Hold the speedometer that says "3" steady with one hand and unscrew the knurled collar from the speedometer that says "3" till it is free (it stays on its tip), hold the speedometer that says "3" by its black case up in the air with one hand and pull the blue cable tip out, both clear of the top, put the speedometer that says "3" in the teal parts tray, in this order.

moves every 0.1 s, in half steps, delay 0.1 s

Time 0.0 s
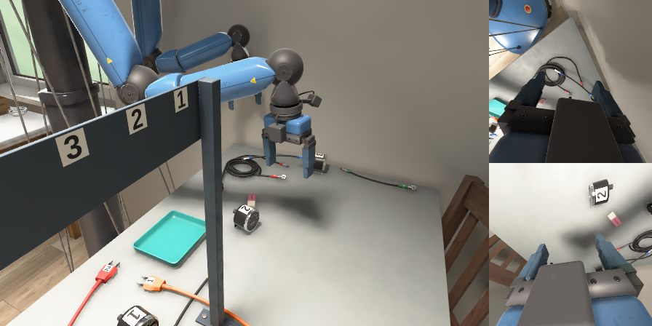C528 R529592413513599501426509567094e444549425 L504592526511599495592491537094e421557537

hold
B500496496
B500485487
B499471477
B499461468
B499457464
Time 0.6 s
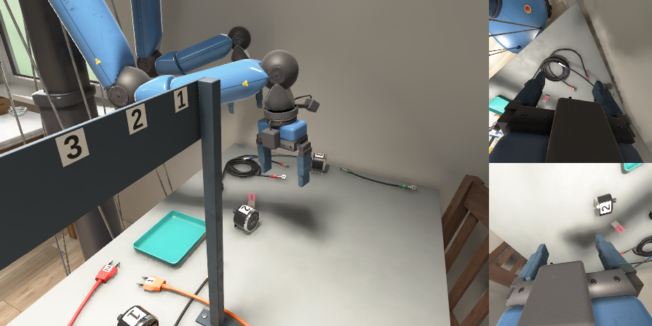C528 R522592395512599499430509571094e438549411 L504593510511599494595492531094e422557525

B499458465
B499465471
B499478481
R503494517 B499492492
hold
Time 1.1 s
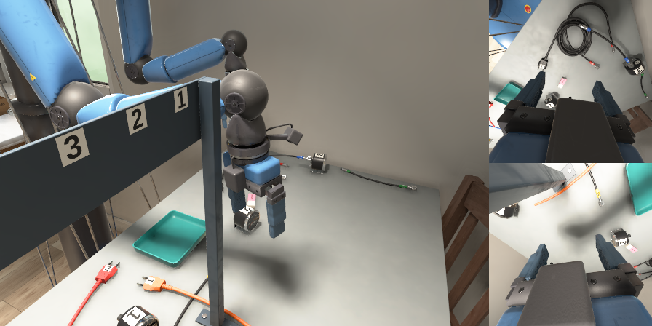C528 R508593366513599500437508577094e427549393 L501592482511599495597491523094e422557507

hold
hold
hold
hold
hold
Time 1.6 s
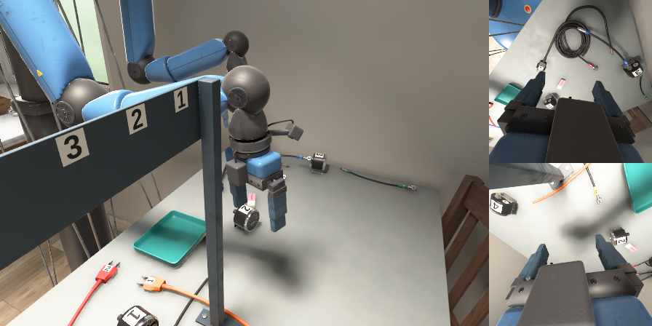C528 R509592368513599499437509577094e427549393 L502593484510599494597491523094e422557508

hold
hold
hold
R502492508501488497473 L512496505501512497492
R502484515501474495460 L525490504502528492484
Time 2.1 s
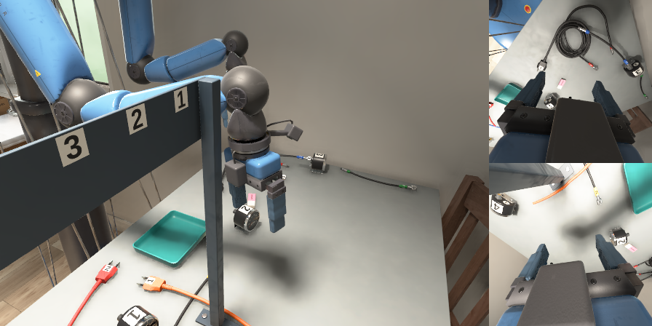C528 R509592369513599499436509576094e427549393 L502592484510599493597491521094e422557508

R504474526501454490460 L544484507503548485500
R506466538500436484460 L558482512506564478500
R508462549499426479460 L570484519509574476500
R509460555498422478460 L575488521513578474500
R509462555496422477500 L577490520516578472500
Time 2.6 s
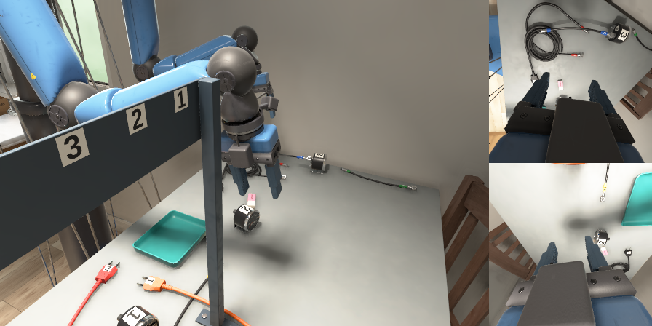C528 R511582380526596511406523525054e423551395 L519588488525596489587473459078e430557506

R510464552495422475500 L576492518519578470500
R509466550493424472500 L576492518524576470500
R507468551492424470500 L574494519528574469500
R507468551490424467500 L574494519530574468500
R507468551489426465500 L574496519533572469500
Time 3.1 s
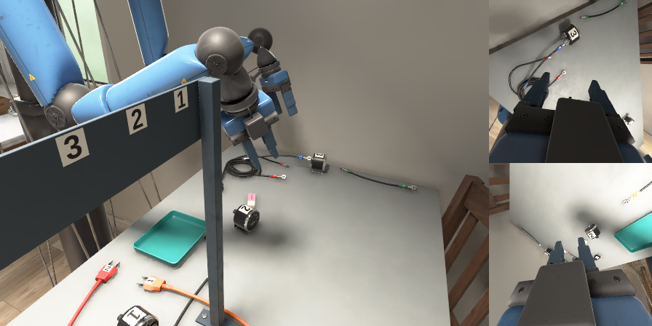C528 R514574393537590525419544461030e421552397 L538587492540590486535471411078e437556505

R507468554488428463500 L571498518536566470500
R508470553486430460500 L566498517536558470500
R507470551484430458500 L549496513528544477500
R506470550483432456500 L530496508520528486500
R505470548483438456500 L514498504509514492500
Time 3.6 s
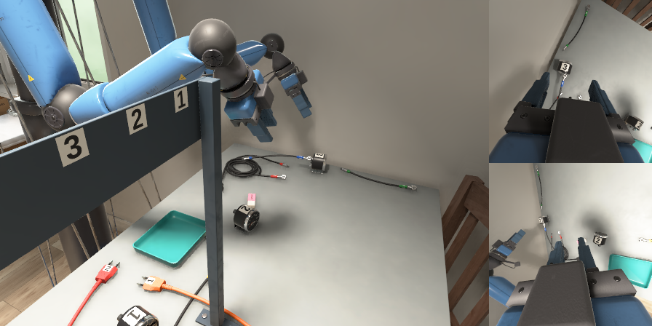C528 R516564409546577544490553416030e418553399 L556586497555582486477499403078e446555506

R503474545486444460500
R501480534489458469500
R503488521492474479500
R502494511497486488500
hold
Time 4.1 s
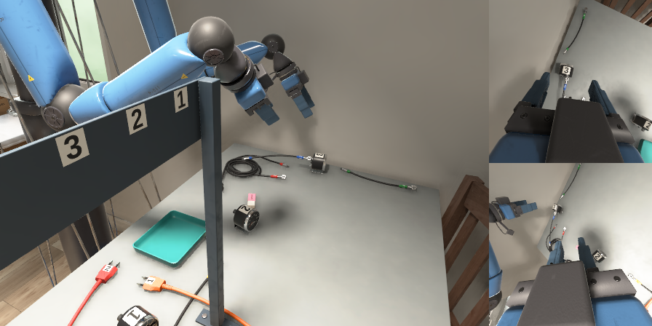C528 R517560417549570553532542415030e417553400 L556586497556582485475500403078e446555506

hold
hold
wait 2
R499500498
L499498498
hold
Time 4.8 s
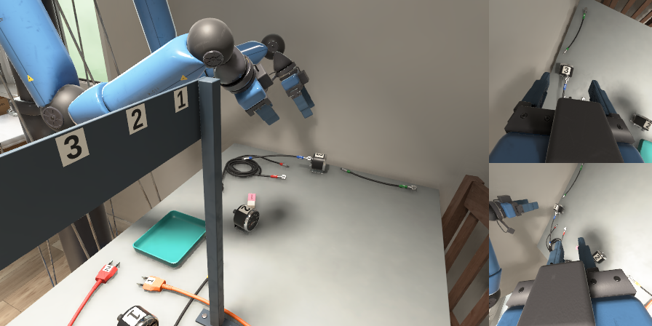C528 R517560417549569553533542415030e417553400 L556586497556582486475500403078e446555506

hold
hold
R498502501 L500504500
R498512501e502514499 L500514500e500514500
R500528500e503530501 L500528500e500530500
R500540500e502540499 L500540500e500540500
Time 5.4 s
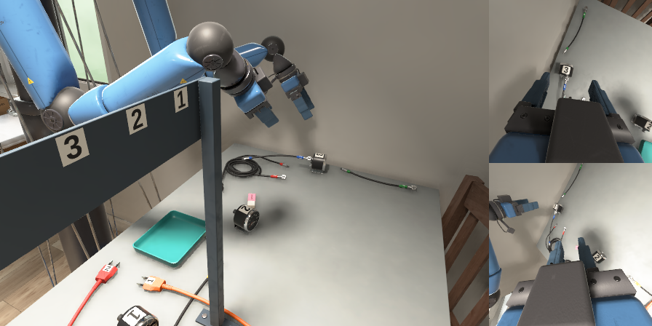C528 R517562417549569553533542415030e417554400 L556588496556582486475500403078e445556506

R502548499e498542501 L500548500e500542500
R500552500e498542501 L500550500e498542501
R500544500e500542500 L500544500e500540500
R498538501e502540499 L500538500e500540500
R498538501e500540500 L498538501e500540500
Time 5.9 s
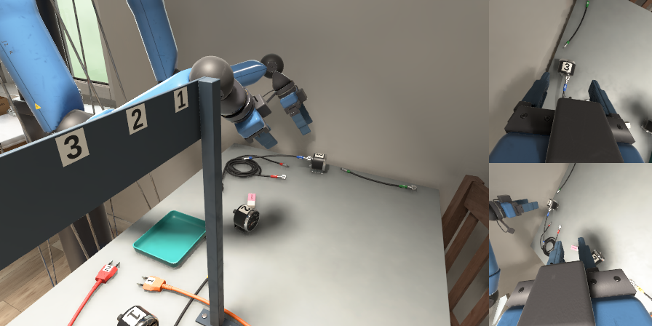C528 R517576417549569553533542415030e416568400 L556602496556582486475500403078e445570506

R500538500e502540499 L500538500e500540500
R500538500e503540501 L500538500e502540499
R500540500e502540499 L500540500e500540500
R500540500e502540499 L500538500e500540500
R500532500e504540500 L500532500e503540501
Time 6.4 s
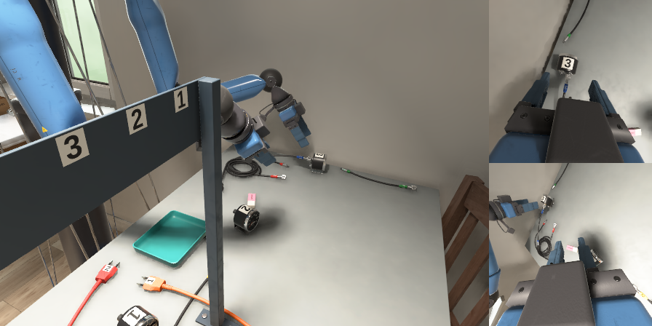C528 R517588417549569553532542415030e416579400 L556614496556582486475500403078e445581506

R500516500e506530499 L500518500e504532500
hold
hold
L498500501
hold
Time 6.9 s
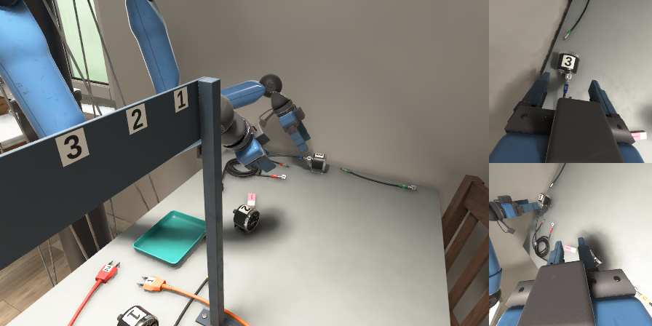C528 R517590417549569553532542415030e417583400 L556616496556582486475500403078e446585506

hold
L510506501503502510500
L522514501506504522500
R500502500 L535522500510504533500
L541528499514504543500
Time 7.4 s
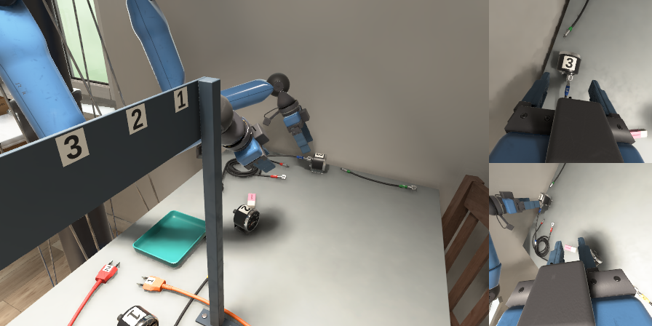C528 R517590417549569553532542415030e417583400 L559618497546588487473500404078e452584506

L538534498514506547500
L531540498513506546496
L520546498512504540500
L511546498509502532494
L502538499505502520500
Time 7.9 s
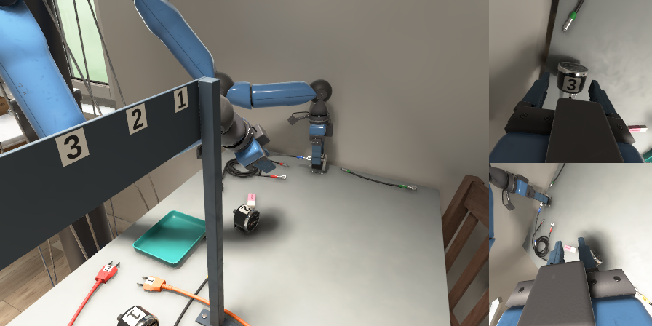C528 R517590417549569553532542415030e417583400 L568631496504600499469500405072e486566502

L497524499502502508460
L496512500501500502460
L498504501500500500460
L498504501500500500490
L498504501500500500490
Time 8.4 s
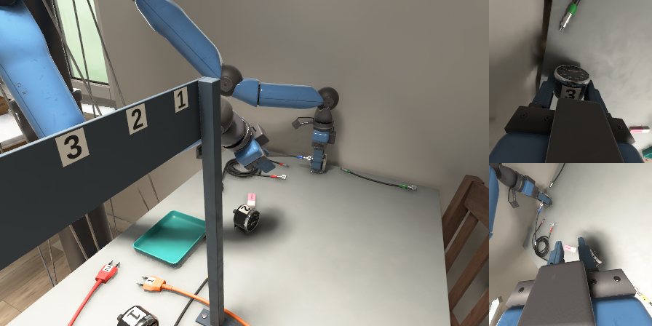C528 R517590417549569553533542415030e417583400 L568634496500600500468500405056e489563502

L498504501500500500490
hold
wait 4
L497492499
L496480498
L497456495
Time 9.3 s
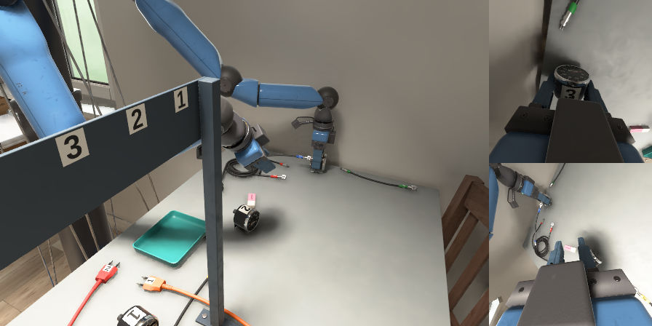C528 R517590417549569553532542415030e417583400 L568632496500600500468500405056e488564502

L495438491499498498500
L490428483496496498500
L482428473493494500500
L473430458485492502500
R500498500501500502500 L465434444476490503500
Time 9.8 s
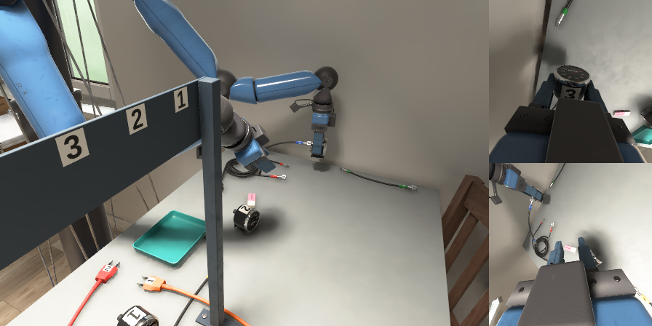C528 R517590417549569553533542415030e417583400 L564614489502600494473494404056e484567501

R499492503508500505500 L459436434469488502500
R497484506517498509500 L456438429464486503500
R497472511531496514500 L452440424456484505500
R497462515544496520500 L452442419449484504500
R497456518552496525500 L453444416443482506500
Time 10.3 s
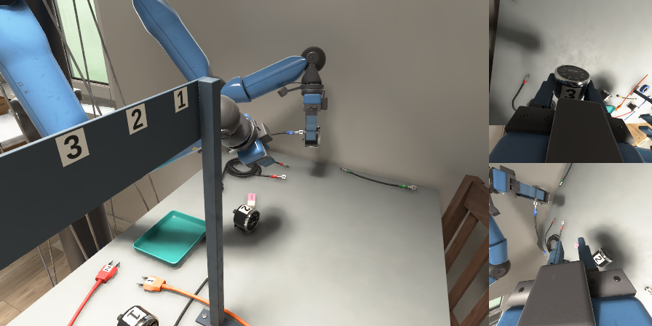C528 R516585419542562566529560425030e420582398 L553599472503593463485464408056e478572501

R497450518557496526500 L453446416439482506500
R499448517557496526500 L455448424438482504500
R497450515557494526500 L458450429436482501500
R497458515558496524500 L466456439437484495500
R497470515558498524500 L472462445438486493500
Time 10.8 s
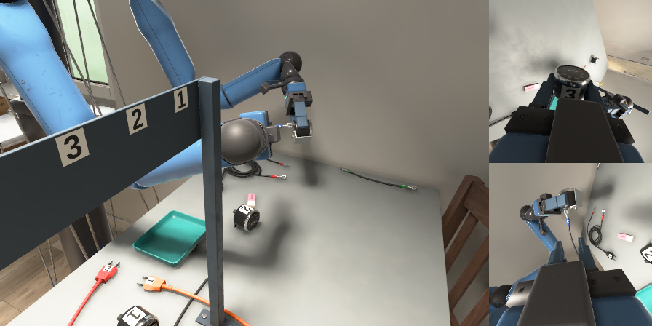C528 R516571424526522594510596475030e427579393 L540584449512554417499416445056e459582504

R500486516558498524500 L473466451437486491500
R503500517560498523500 L476466456436484489500
R503506517560500523500 L477466460436484489500
R502508515560502523500 L475466461438484490500
R503510512558500524500 L477468465441484491500
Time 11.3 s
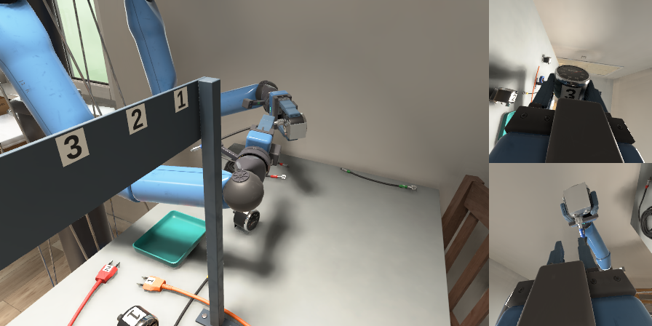C528 R517571428526472593488594531030e425580395 L533575437527498404494400501056e439586505

R503510510558500524500 L481474472447486492500
R503510510557502522500 L487482482462490495500
R505510509551502519500 L491488489475494496500
R506508506537500515500 L494492494
R502504503524500509500
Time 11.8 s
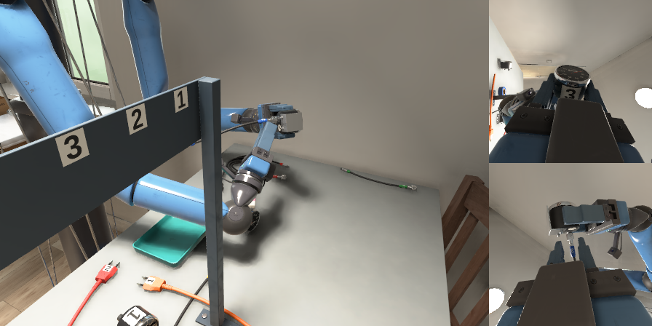C528 R518573431535438570472565571030e424581400 L530570432534466412488406531056e433587505

R500500500512500505500 L498498501500500500500
hold
hold
R498500501
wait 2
R500494504
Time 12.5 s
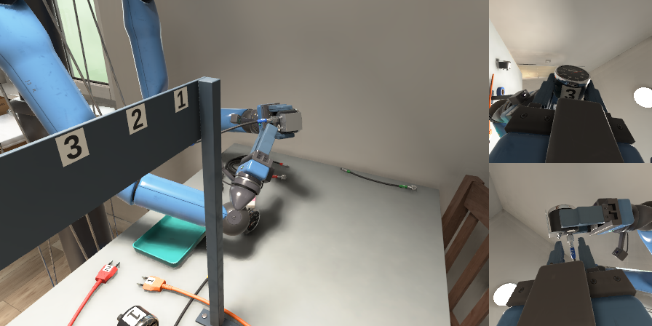C528 R518574431536435567471560574030e424581401 L529570432534466412488406531056e432587505

R502488511500502500495
R503480517
R502476520501502497494
R503480517
R503488512
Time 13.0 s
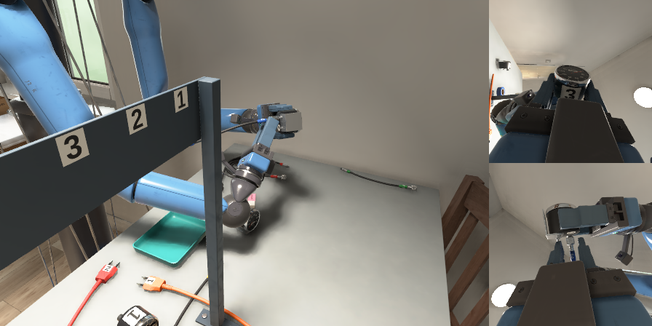C528 R519570434536434566472560575030e423581402 L529570432534466412488406531056e433587505

R501492506500500500476 L499500498
hold
hold
R499498503494500497500
R500498507455500483500
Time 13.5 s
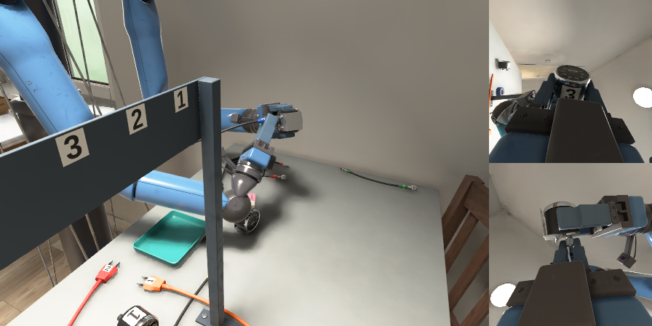C528 R519568435536435566473561575015e422582402 L530570432534466412488406532056e433587505

R498502508415500467500
R498506508397500459500
R499508505392500459500
R498510504389500458500
R500510500389500458500
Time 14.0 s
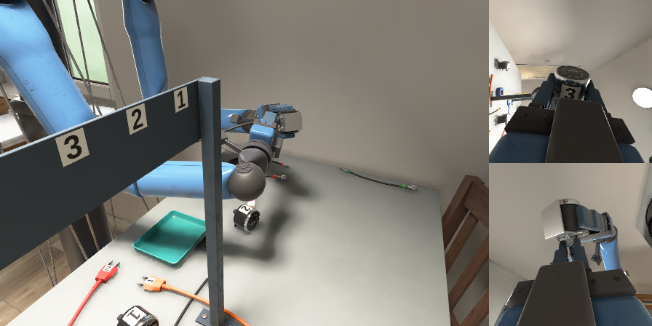C528 R519570437525499597500600501016e427579397 L530570432534466412488406532057e433587505

R501510497391500457500
R503510494391502457500
R505508492398502461500
R505506492404500464500
R504506491408500466500
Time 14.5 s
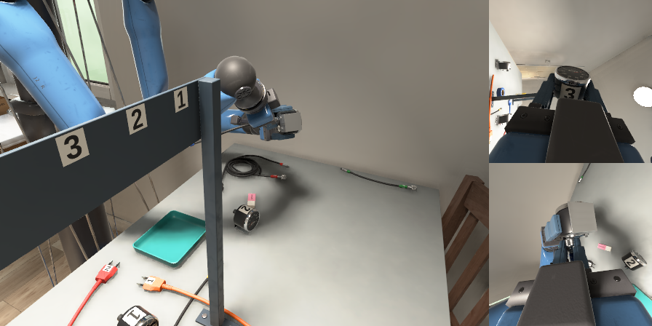C528 R519572436541571557531548418016e432578405 L530571432534466412487406532056e433587505

R502506492411500467500
R503506489411500467500
R503504489411500467500
R504500491408500466500
R504498491405502465500
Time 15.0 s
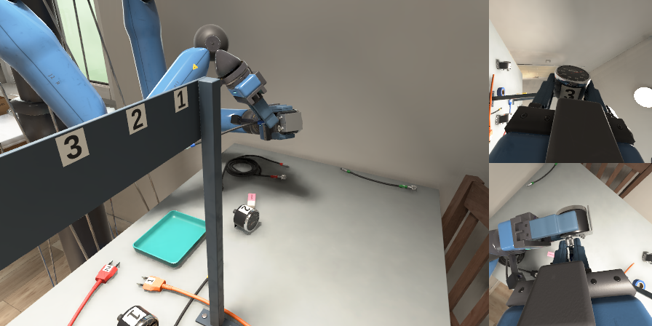C528 R520572434566574489531460414016e423580418 L530570432533466412488406532056e433587505

R504496491402502465500
R501494495420498471510
R500496500459498485506
hold
R500500500
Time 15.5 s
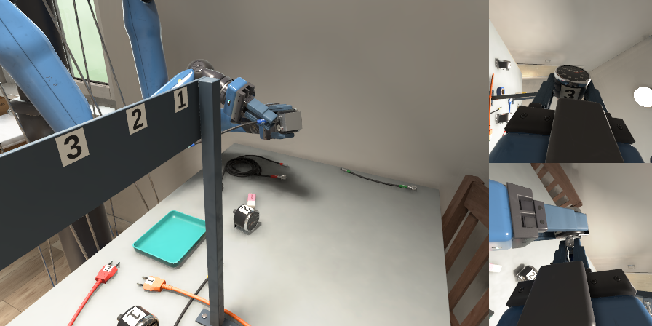C528 R520571432579536451515411458025e414583420 L529570432533466412488406531056e433587505

R500502500521500508500
R498506501560500523500
R499508505588500534500
R499506505593498536500
R499504505593498536500
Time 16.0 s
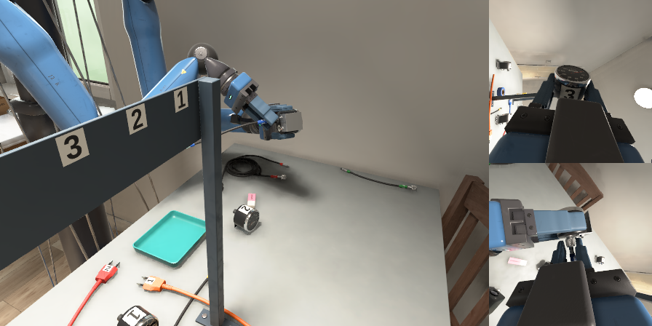C528 R520572433570568477528444422022e423580418 L529570432534467412488406531056e432587505

R497502506590500535500
R495500508590500535500
R495500508590498535500
R495496508590498535500
R495496508593500536500
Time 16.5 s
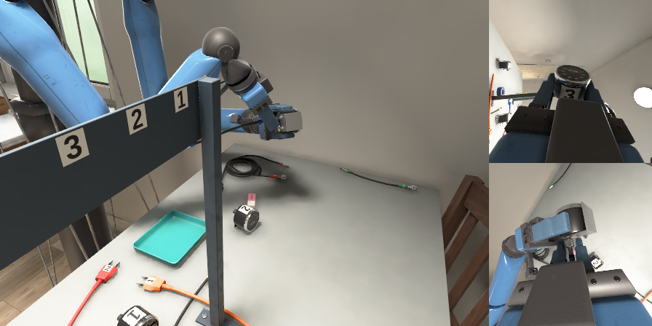C528 R520573435545577545533532411022e432578405 L529570432534467412488406531056e433587505

R497494506601500538500
R496492505608498541500
R495490503611498542500
R498490501612500543500
R500490500612500543500
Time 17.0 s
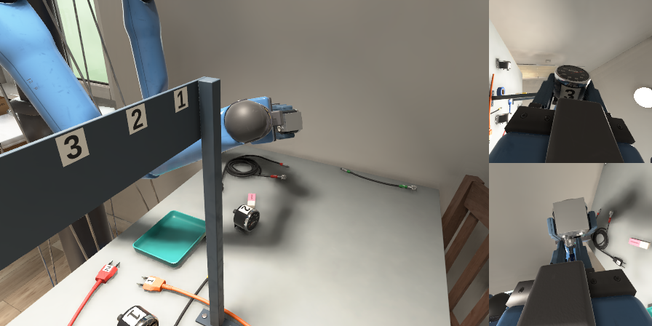C528 R519570437525516596508598482022e427579397 L529570432534467412488406531056e433587505

R501492497612502543500
R501492497609502543500
R501496495602500539478
R501500495569500527500
R502504499528502511500
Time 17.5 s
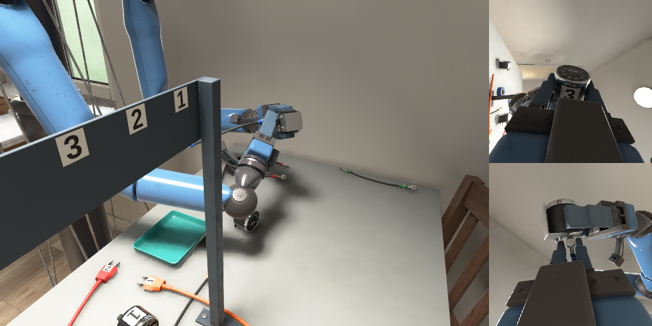C528 R519568436534438571474566570022e423581402 L529570432534467412488406531056e433587505

R500502500
R499500498503500501500
hold
R500500500
hold
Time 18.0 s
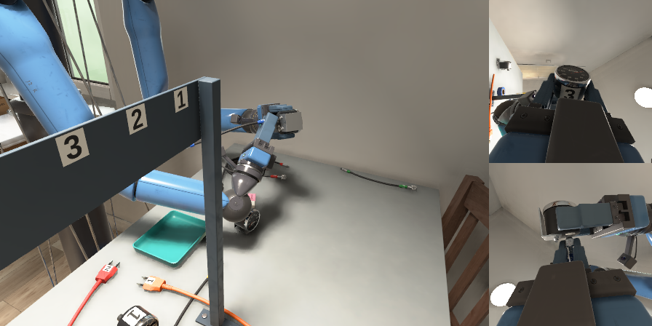C528 R519568436536434566472560575015e422582402 L530570432534467412488406531056e433587505

hold
hold
R498502504456502484500
R497506506411502467500
R498508504394500458500
R498510501391500457500
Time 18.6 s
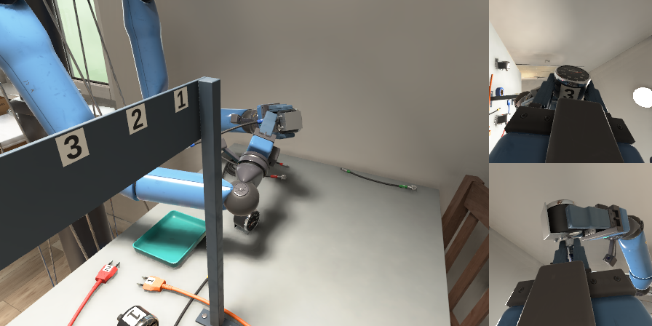C528 R519569437526472592489594532015e425580398 L530570432534466412488406532056e432587505

R498510501392500459500
R500510500392500459500
R502510499391500457500
R502508496394502458500
R503506494400502461500
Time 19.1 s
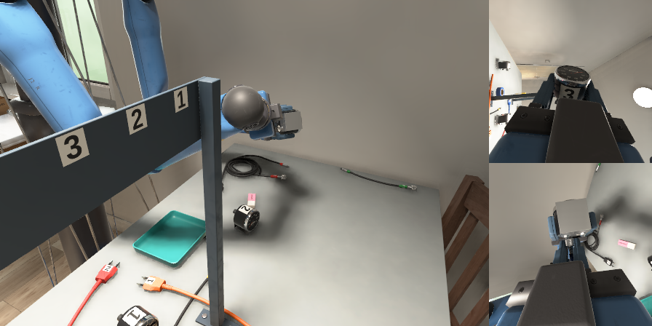C528 R519572436534557575525571434015e430578400 L529570432534466412488406532056e433587505

R504506491407500464500
R504504491410500465500
R504504491411500467500
R504502491412502469500
R504502491411502467500
